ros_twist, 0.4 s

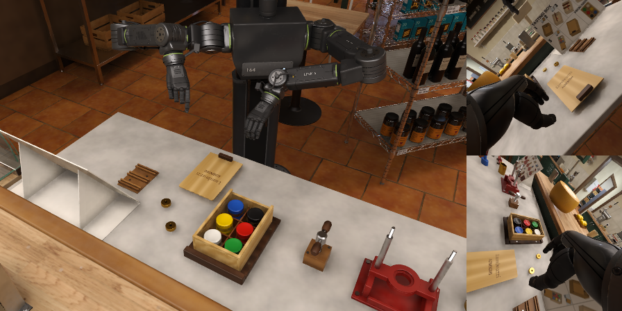R 444 -308 1086, 0 0 -100, 98 19 0, 35, tips 12 7 105, 13 71 106, 6 37 62, -8 34 56, -18 33 50. L 384 -86 917, 13 -12 -98, -70 69 -18, 28, tips 13 -19 105, 17 -60 105, 3 -60 105, -10 -60 102, -23 -62 92. Base. Camera 1451 -250 1712, -77 7 -64, 8 100 1

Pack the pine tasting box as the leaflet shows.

right_twist: {linear: {x: -0.026, y: -0.017, z: 0.019}, angular: {x: 0.00, y: -0.03, z: 0.00}}
right_gripper: {position: 0.034}
right_thumb: {thumb_x: 0.000, thumb_y: 0.000, thumb_z: 0.000}
right_index: {index_x: 0.000, index_y: 0.000, index_z: 0.000}
right_middle: {middle_x: 0.000, middle_y: 0.000, middle_z: 0.000}
right_ring: {ring_x: 0.000, ring_y: 0.000, ring_z: 0.000}
right_little: {little_x: 0.000, little_y: 0.000, little_z: 0.000}
left_twist: {linear: {x: -0.014, y: -0.150, z: -0.107}, angular: {x: -0.05, y: -0.03, z: -0.08}}
left_gripper: {position: 0.028}
left_thumb: {thumb_x: 0.000, thumb_y: 0.000, thumb_z: 0.000}
left_index: {index_x: 0.000, index_y: 0.000, index_z: 0.000}
left_middle: {middle_x: 0.000, middle_y: 0.000, middle_z: 0.000}
left_ring: {ring_x: 0.000, ring_y: 0.000, ring_z: 0.000}
left_little: {little_x: 0.000, little_y: 0.000, little_z: 0.000}
cmd_vel: {linear: {x: 0.000, y: 0.000}, angular: {z: 0.000}}
